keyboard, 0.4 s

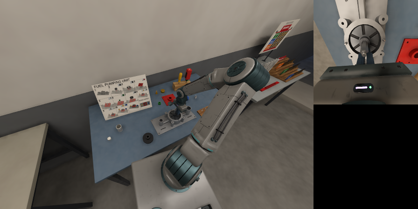R 172 681 512, 0 100 0, -45 0 90, 5. Base. Camera 758, 0 75 66, 100 0 0

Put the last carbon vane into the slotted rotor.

> f2 x5
